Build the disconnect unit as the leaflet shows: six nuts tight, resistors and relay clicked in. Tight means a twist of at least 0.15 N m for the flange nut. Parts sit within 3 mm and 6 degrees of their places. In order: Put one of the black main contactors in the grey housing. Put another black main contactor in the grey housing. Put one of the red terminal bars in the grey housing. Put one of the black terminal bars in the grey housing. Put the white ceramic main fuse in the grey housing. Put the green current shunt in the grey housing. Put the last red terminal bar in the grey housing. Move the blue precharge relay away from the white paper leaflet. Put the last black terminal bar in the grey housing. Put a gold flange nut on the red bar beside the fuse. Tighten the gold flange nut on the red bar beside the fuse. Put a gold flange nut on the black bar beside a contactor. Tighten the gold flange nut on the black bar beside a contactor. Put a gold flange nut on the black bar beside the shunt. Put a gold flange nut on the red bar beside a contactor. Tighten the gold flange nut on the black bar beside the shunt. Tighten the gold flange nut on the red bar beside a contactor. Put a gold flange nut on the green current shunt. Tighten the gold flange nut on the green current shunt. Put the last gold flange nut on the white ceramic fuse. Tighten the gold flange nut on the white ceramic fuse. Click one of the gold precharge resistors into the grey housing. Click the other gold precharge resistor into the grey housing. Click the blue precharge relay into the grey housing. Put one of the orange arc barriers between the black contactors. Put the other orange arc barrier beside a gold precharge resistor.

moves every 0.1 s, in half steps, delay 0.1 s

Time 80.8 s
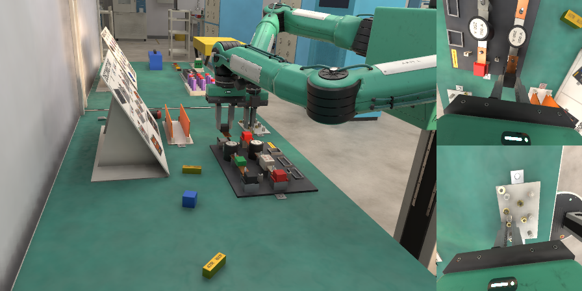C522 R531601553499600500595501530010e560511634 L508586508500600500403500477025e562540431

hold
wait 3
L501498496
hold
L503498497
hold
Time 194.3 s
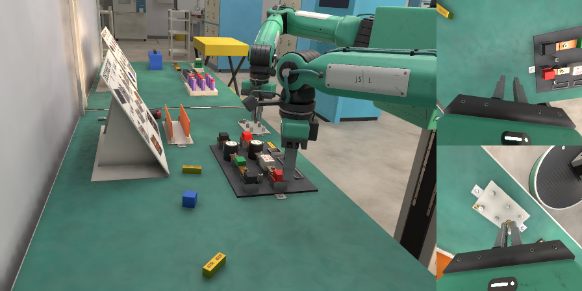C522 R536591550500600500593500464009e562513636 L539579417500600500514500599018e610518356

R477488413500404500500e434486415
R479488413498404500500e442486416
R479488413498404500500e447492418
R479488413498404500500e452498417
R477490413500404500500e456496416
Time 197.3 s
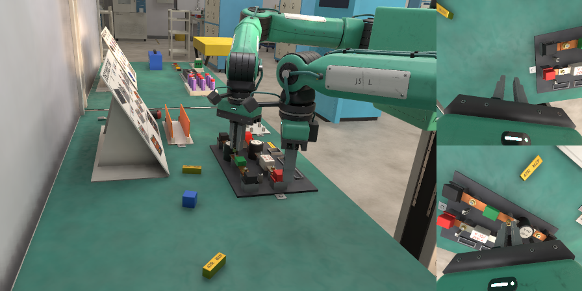C522 R516589475499600500420499560009e532515565 L539580417500600500514500599018e610518356

R501502502
R503504505498500500500
R503504505
hold
hold
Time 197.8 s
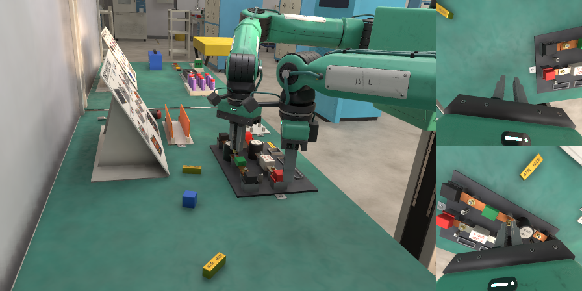C522 R516590475499600499420500560009e532515566 L539580417500600500514500599018e610518356

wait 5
R502500500
R502506500
R504512501
R501514502
R501516502
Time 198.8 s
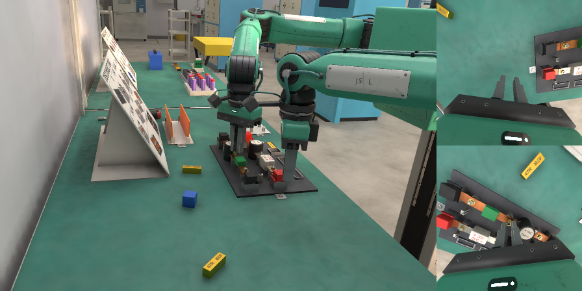C522 R517592475499600499420500560009e531516565 L539580417500600500514500599018e610518356

hold
R500506500
hold
hold
R502504500500546500500
R502500499500592500500
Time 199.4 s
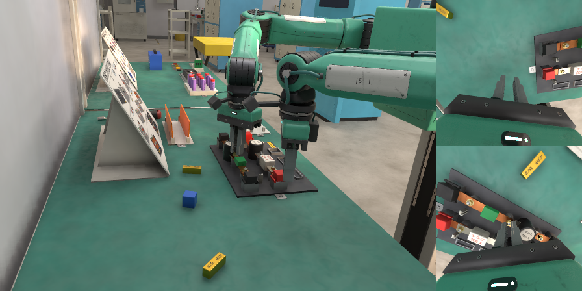C522 R517592475499600500422500563009e531517565 L539580417500600500514500599018e610518356

R500500498500612500500
R500500498498612500500e500496492
R500500498498614501500
R498500500500614502500
R498500500500612500500
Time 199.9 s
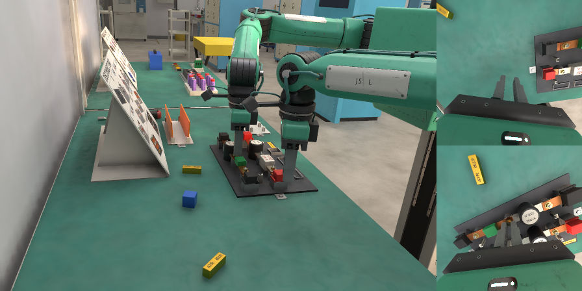C522 R517592474499600500513501599009e532516564 L539580417500600500514500599018e610518356

R498500501500612500500
R498500501500614502500e500492490
R497500503500614502500
R497500503500614500500
R497500505500612500500
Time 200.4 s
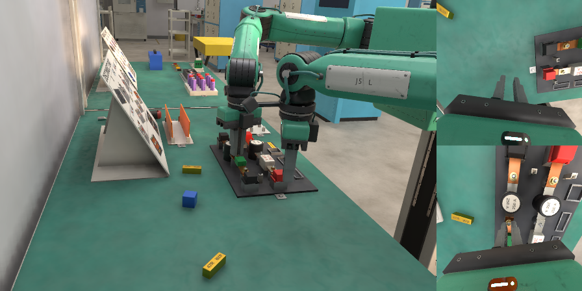C522 R516592473499600499592501539009e532514563 L539580417500600500514500599018e610518356

R499500506500612500500
R499500506500612500500e500492490
R498500508502614500500
R500500508502614500500
R500500508500612500500
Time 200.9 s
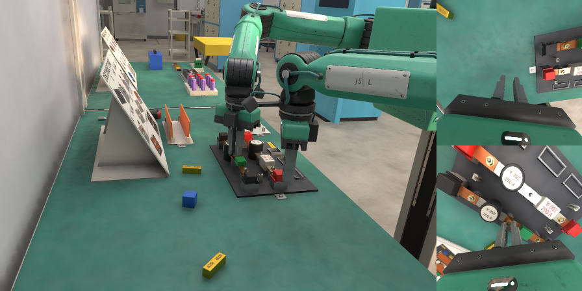C522 R515592473499600500580500440009e532512562 L539580417500600500514500599018e610518356

R502500509500612500500
R504500509500612498500
R504500507500614498500e502486492
R504500507500612498500
R504500507502612499500
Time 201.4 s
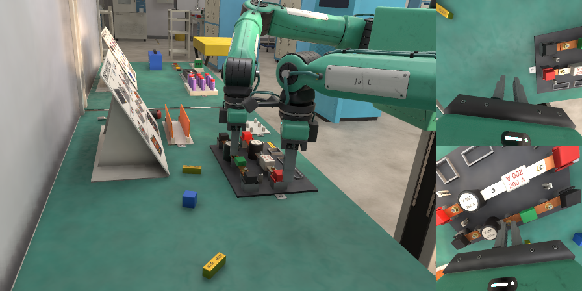C522 R515592474499600499489499401009e532509562 L539580417500600500514500599018e610518356

R507500506500612498500
R507500506500604500500
R505500503500566500500
R504500501500526500500
R504500501
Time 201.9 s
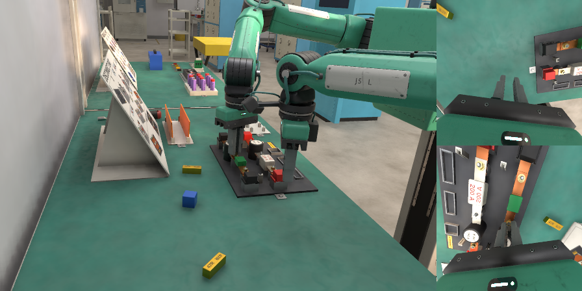C522 R515593475499600500420499439009e533506562 L539580417500600500514500599018e610518356

hold
R504500501500498498510
R504500501500498498509
hold
hold
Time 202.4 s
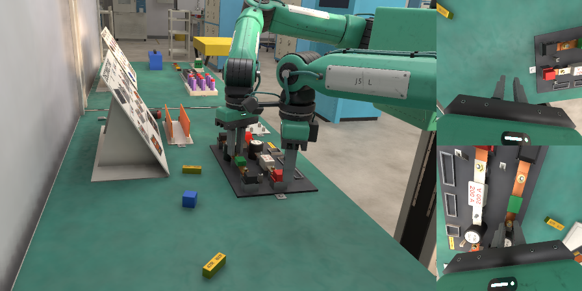C522 R516593475500600500420500440018e533506561 L539580417500600500514500599018e610518356

hold
R502498500
R504498499500492502500
R504498499500452500500
R502498500500408500500
R501498502498388500500
R501498502498384500500
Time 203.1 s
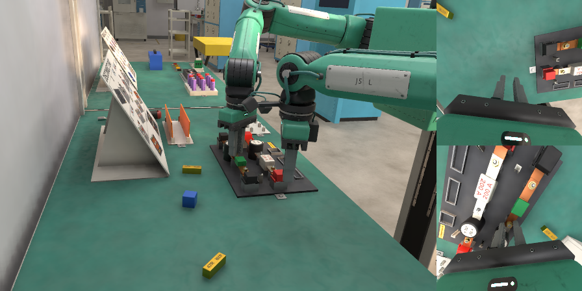C522 R516593474500600500446500416018e532508561 L539580417500600500514500599018e610518356

R501498502500384500500e498514500
R502498500500382500500
R502498500500382500500
R501500502500384500500
R501498502500382500500e500510502
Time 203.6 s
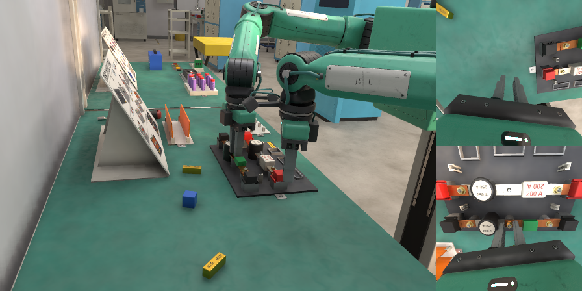C522 R516593474500600500549500413018e532511562 L539580417500600500514500599018e610518356

R501498502500382500500
R501498502498382500500
R501498502498384500500e500506502
R501498502500382500500
R502498500500384500500
